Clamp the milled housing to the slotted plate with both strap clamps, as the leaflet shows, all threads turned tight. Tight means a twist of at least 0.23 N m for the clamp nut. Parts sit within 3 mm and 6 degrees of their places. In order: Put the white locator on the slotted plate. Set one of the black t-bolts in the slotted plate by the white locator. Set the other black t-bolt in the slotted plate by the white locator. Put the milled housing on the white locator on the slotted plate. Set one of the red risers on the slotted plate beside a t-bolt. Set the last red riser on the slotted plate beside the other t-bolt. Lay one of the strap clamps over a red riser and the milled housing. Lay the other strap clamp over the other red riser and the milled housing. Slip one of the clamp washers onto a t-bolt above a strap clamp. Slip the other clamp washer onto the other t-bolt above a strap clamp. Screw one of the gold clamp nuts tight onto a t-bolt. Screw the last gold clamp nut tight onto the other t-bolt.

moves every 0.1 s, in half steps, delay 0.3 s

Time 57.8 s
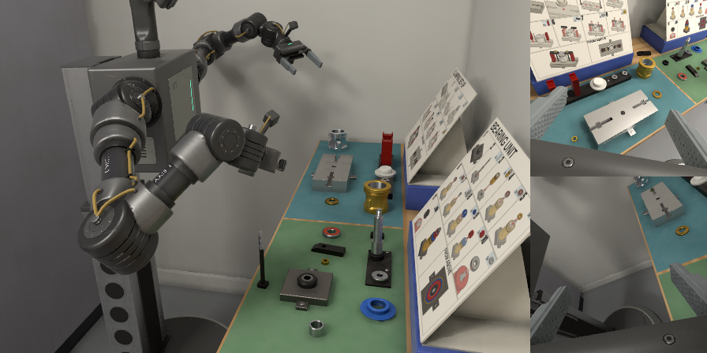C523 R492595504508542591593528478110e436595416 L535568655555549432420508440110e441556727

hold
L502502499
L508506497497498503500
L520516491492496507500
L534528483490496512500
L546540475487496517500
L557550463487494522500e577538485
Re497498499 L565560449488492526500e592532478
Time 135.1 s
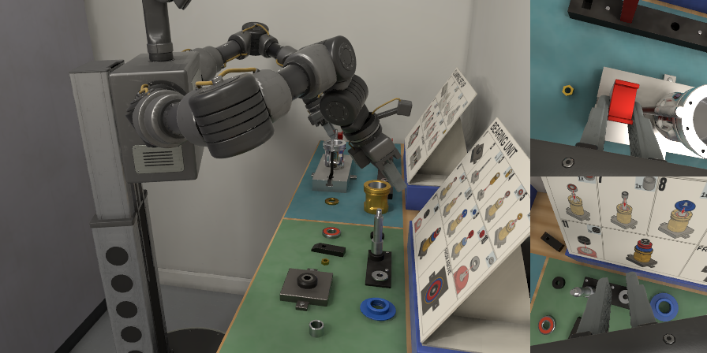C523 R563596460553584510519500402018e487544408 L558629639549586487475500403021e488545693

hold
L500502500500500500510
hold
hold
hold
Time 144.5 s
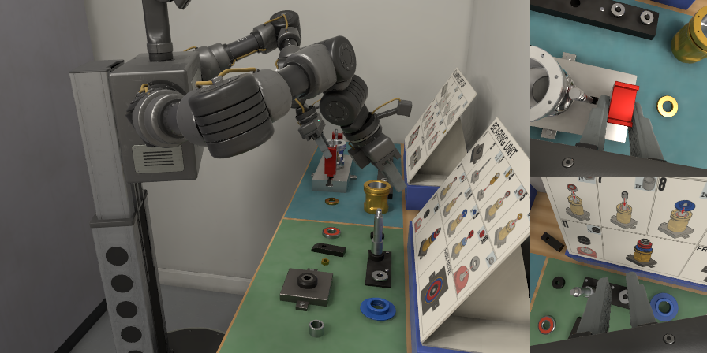C523 R563596460553584510519500402018e487544408 L546627593548587488475500403021e516535654

hold
L498504501
L500504500
L500506500
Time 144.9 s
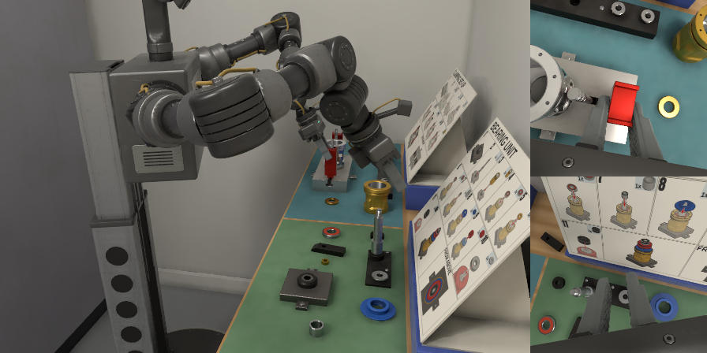C523 R563596460553584510519500402018e487544408 L546628593548587488475500403021e516536654

L500504500
L500504500
L500502500
L500502500
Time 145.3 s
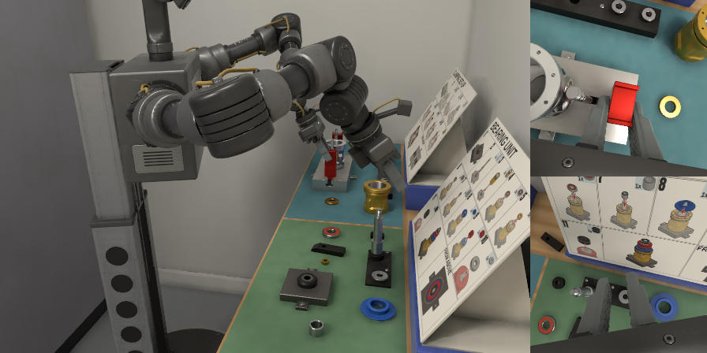C523 R563596460553584510519500402018e487544408 L546629593548587488475500403021e516537654

hold
hold
L500502500498500501510
hold
hold
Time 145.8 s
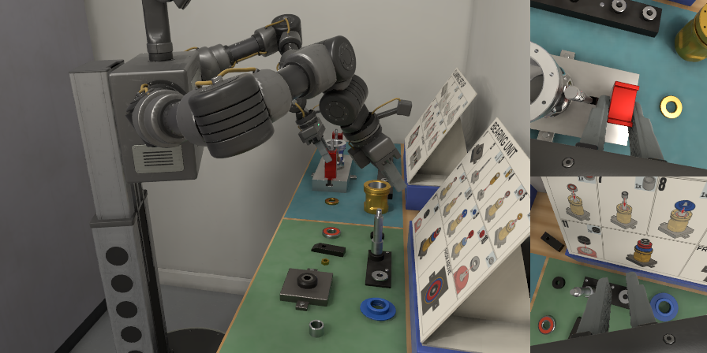C523 R563596460554584510519500402018e487544408 L546630593548587488475500403021e517538654

L500500500
L494488502
L486470503
L480454505
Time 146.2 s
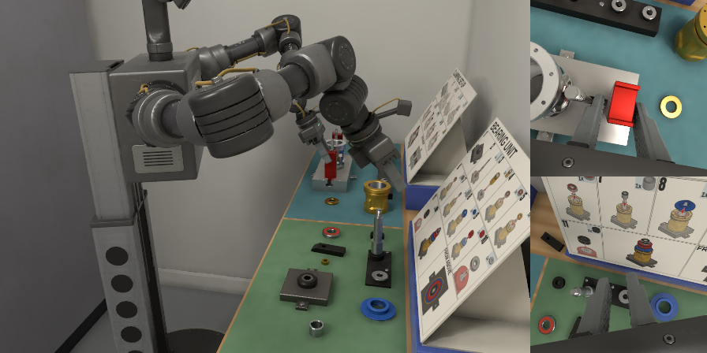C523 R563596460554584510519500402018e487544408 L547630593548587487475500403031e517538655

L479446506
L480440505e475442501
L487438505
L492442503
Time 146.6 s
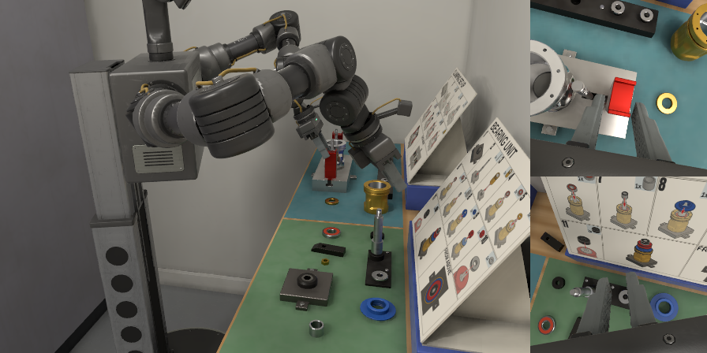C523 R563596460553584510519500402018e487544408 L544625593548587487475499403031e515533655

L496452501
L498466501
hold
L500496500
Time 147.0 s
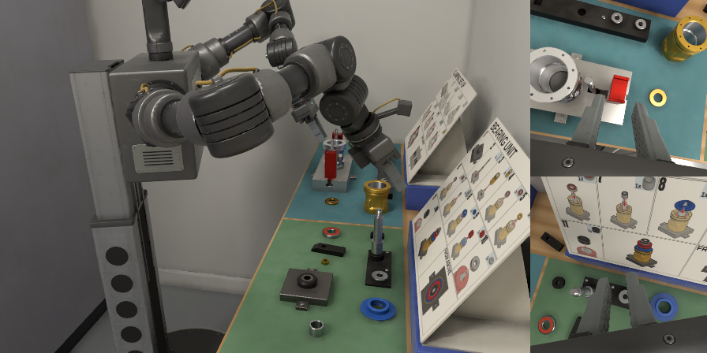C523 R563596460553584510519500402018e487543408 L541612594548587487475499403031e509522657

hold
hold
B500500495
B500500481
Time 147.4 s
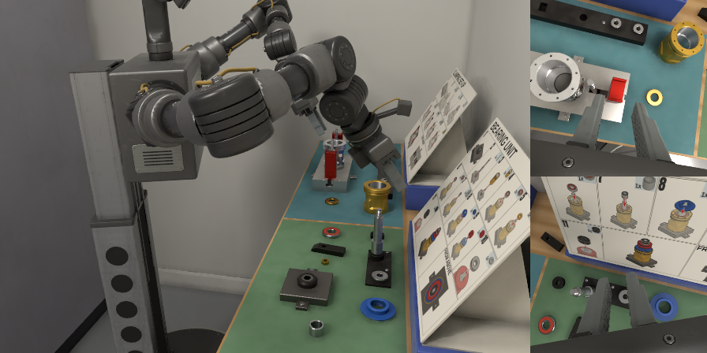C523 R563596460553584510519500402018e487543408 L541608594548587487475499403031e507519657

R499500498 B500500463
R498500494 B500500452
L500498494 B500500450
R497500497 B500500459
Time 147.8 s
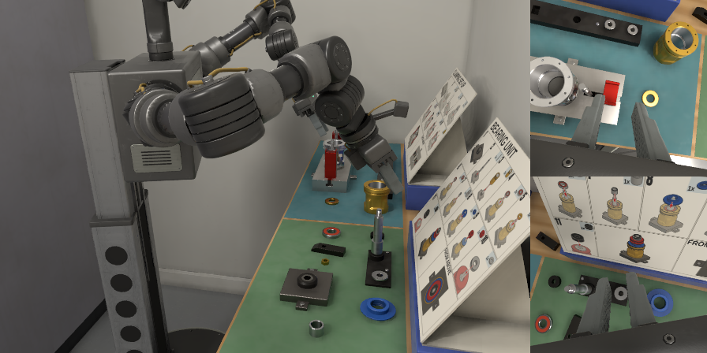C523 R560596455554584508515500401018e483543407 L543608590547587485471499404031e509519655

B500500475
R502498506
R505498509 L501502508
hold
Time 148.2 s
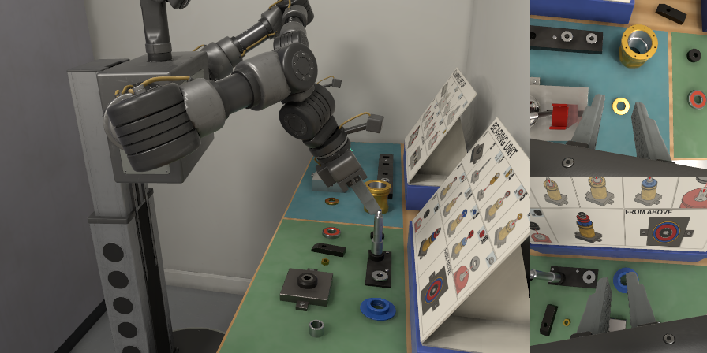C523 R544596436555584501502500400018e462544399 L546607572545587479458500409031e523519641

R500500500
hold
hold
hold
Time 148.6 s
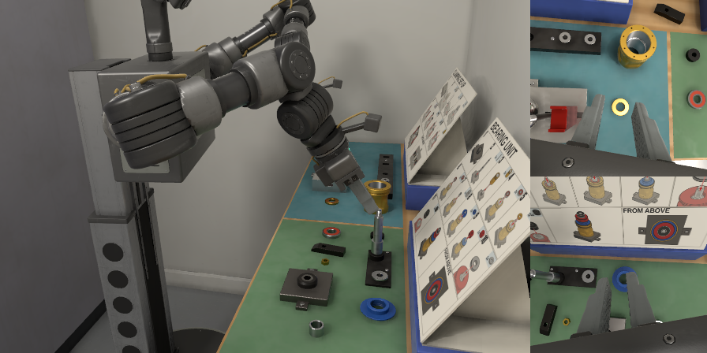C523 R545596437554584501502500400018e460543398 L547608572545587479458499409031e524519640

hold
hold
hold
L498504482500510500511
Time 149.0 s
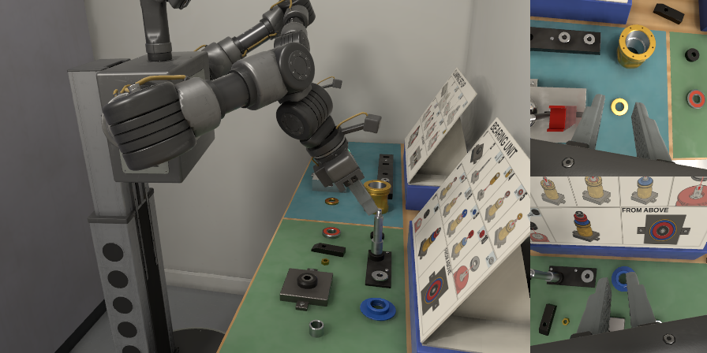C523 R545596436555584501502500400018e460543398 L547608572545587479458499409031e524519640

L498512465500522500530
L500518451500532500500
L501520444500536500538
L499520439500540500500
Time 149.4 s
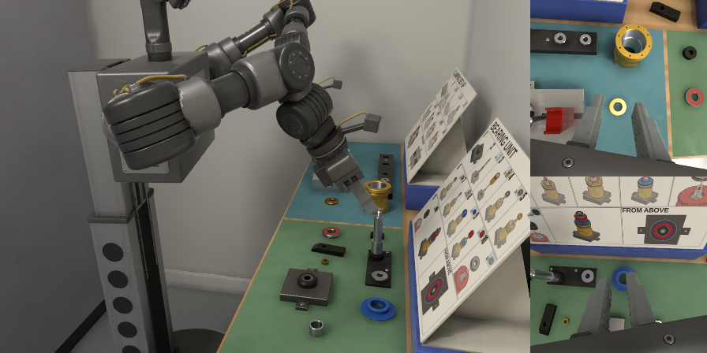C523 R544596436555584501502500400018e460543398 L546608570544587477454499411033e525520640

L496520436500540500524
L495522434500540500500e518530474
L495522434500540500508
L493524428500540500500
